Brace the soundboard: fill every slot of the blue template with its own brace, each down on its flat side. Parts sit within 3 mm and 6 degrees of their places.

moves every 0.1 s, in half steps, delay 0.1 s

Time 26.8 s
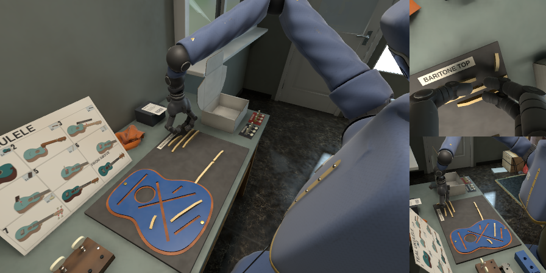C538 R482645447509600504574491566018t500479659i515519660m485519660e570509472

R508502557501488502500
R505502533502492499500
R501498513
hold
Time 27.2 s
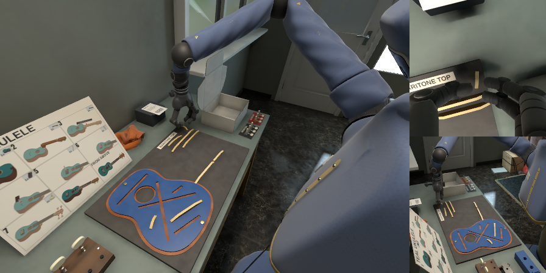C538 R483646458507600504569492572018t500479659i515519660m485519660e573512475

hold
hold
hold
hold
R498498496
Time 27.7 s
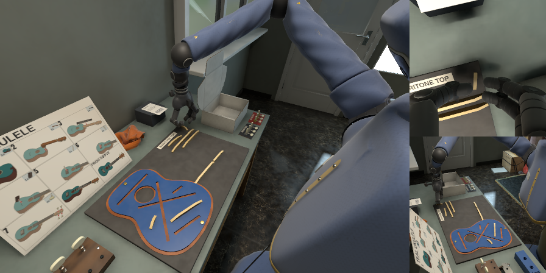C538 R483646458508600505568491572018t500479659i515519660m485519660e573511475

R498498494
hold
hold
hold
R500510496499500503500
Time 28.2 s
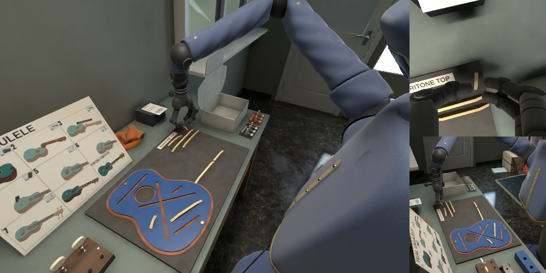C538 R483646458508600505568491572018t500479659i515519660m485519660e572511475

R500524496t500505500i500496500m500495500
R498526496t500506500i500495500
R498518496i500495500m500495500
R500508496t500504500i500495500m500495500
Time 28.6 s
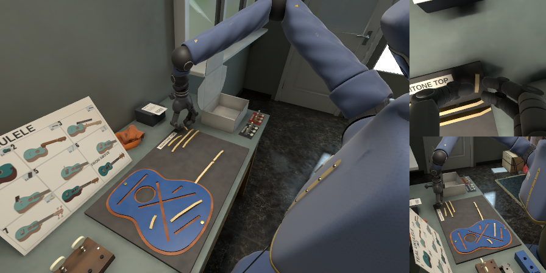C538 R483650458507600505569492572011t500483659i515516660m485516660e572514476

R501502497t500503500i500495500m500495500
Rt500503500i500495500m500495500
Rt500504500i500495500m500495500
Rt500499500i500499500m500499500
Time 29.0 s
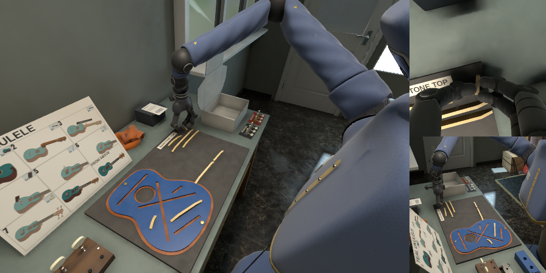C538 R482652457507600505569492572001t500487659i515511660m485510661e572515477

Rt500501498i500498498m500498498
Rt500502497m500497497
Rt500503498
R501494497t500504499i500497499
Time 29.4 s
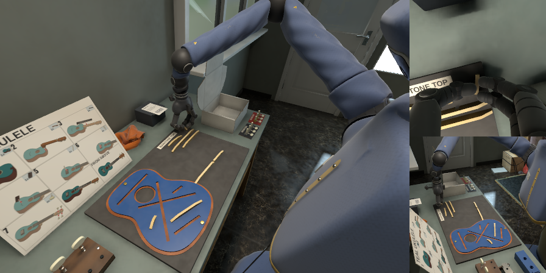C538 R482652457507600505569492572001t500486658i515510660m485510660e572515477

R501476497
R500460496
R500460485500504500500
R501468471500512500500
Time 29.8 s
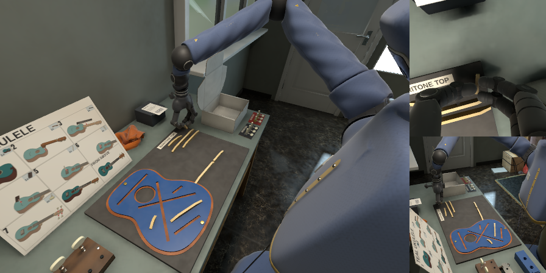C538 R483648457507600505569492572001t500487659i515510661m485510660e573513476

R499478446500524500500e490494491
R500486422500534500500e484502492
R500490400498544501500e477510492
R502490391498550501500e473514492
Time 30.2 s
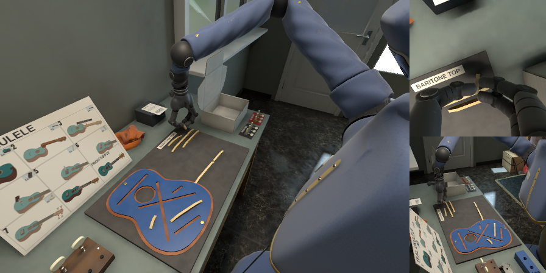C538 R483643447507600504579492561001t500487659i515510661m485510660e572511474

R503488386498552501500e469514489
R503490386498552501500e467516488
R501494387497554499500e462520487
R500496385497554499500e457524485
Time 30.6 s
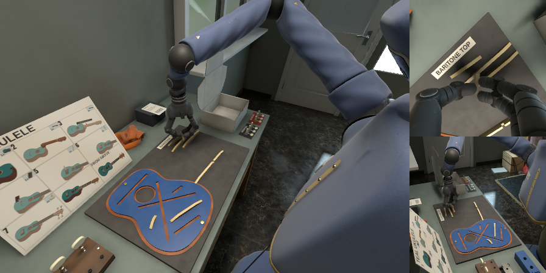C538 R483641424507600501596493527001t500487659i515510661m485510660e566513471

R502500384497554497500e454526482
R502502384497554497500e453526480
R502504384497552497500e450530478
R501504387497552497500e449532476
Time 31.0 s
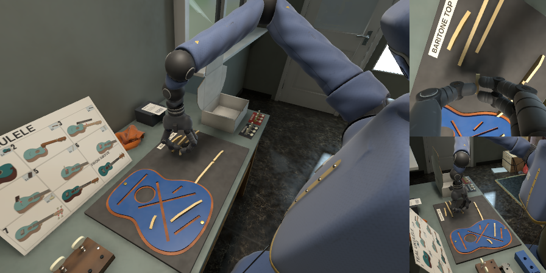C538 R483641400509600497599491488001t500487659i515510661m485510660e556517467

R503508386497554497500e448534474
R503508386498552496500
R502510395498548496500
R501508413498540496500
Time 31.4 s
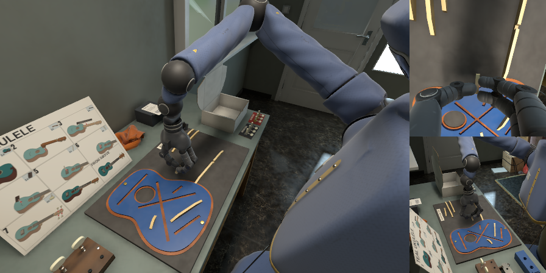C538 R484643376509599493587488452001t500487659i515510661m485510660e544522460

R503512438498528496500
R501516461499518498500
R501520480
R501520491498502501500
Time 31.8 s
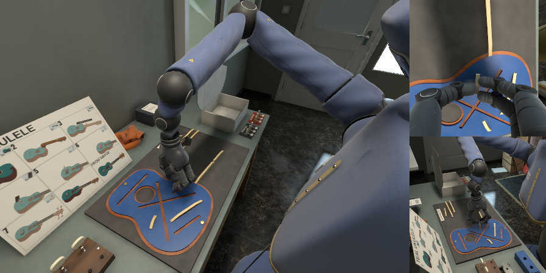C538 R484645362510599491573487434001t500487659i515510661m485510660e536528454

R501514497
hold
hold
hold
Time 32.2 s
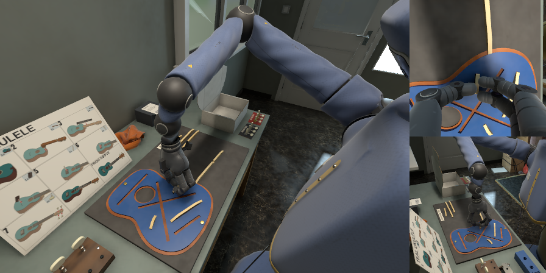C538 R484648362510599490573486433001t500487659i515510661m485510660e535531455

R499498498
R499500498503500501500
R498502496
R498502496
hold
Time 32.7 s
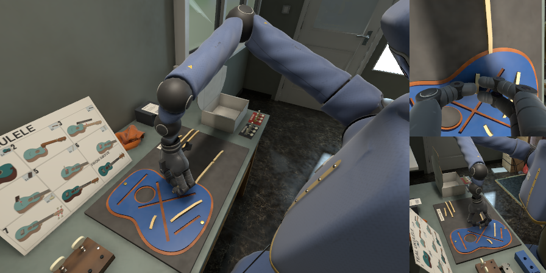C538 R484649361509599491573487433001t500487659i515510661m485510660e535530454

R501500497
R501502497
hold
R501502497t500504497i500497498m500498500
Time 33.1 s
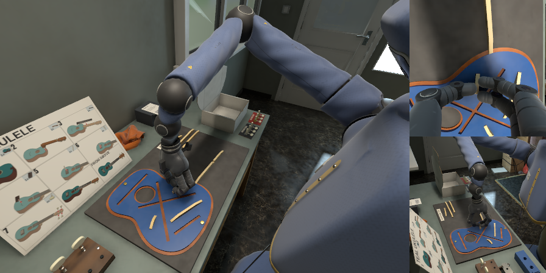C538 R484649362509599491573487433001t500487659i515510661m485510660e535531454

R501502497
hold
hold
hold
hold
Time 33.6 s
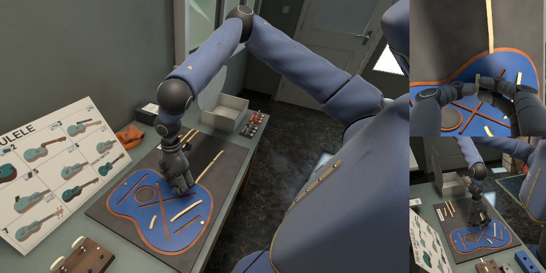C538 R484649362509599491573487433001t500487659i515510660m485510661e535531454

R501502497
hold
hold
hold
R501498497
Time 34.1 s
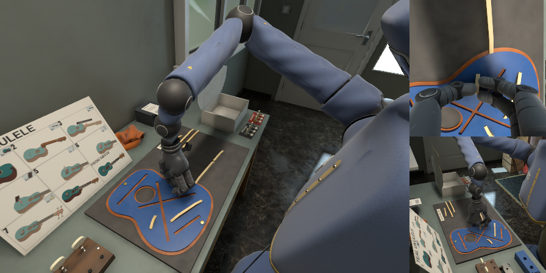C538 R484650362509599491573487433001t500487659i515510660m485510661e535531454

R501496497
hold
Rm500497498
R501500497
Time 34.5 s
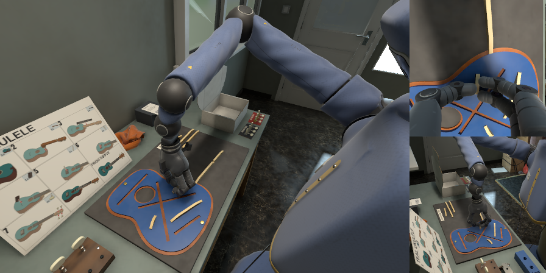C538 R484649362509599491573487433001t500487658i515510660m485510661e535531454

R501502497
R499504498
hold
R501502497
